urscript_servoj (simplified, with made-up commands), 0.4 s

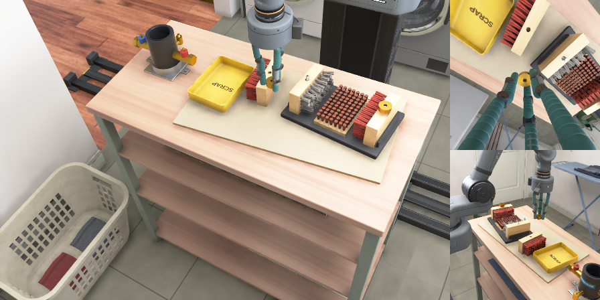R joints 4 1 18 120 -14 50 -96, 516 -35 144, -1 0 -100, -98 20 1, 29. Torso joints 809. Base. Camera 1274 371 961, -49 -38 -78, -50 86 -10
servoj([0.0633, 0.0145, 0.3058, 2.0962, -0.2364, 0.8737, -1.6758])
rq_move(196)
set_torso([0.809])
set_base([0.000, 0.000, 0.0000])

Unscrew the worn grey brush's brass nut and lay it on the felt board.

servoj([0.0217, 0.1347, 0.5648, 2.0349, -0.1615, 0.6199, -1.2102])
rq_move(209)
set_base([0.000, 0.000, 0.0001])
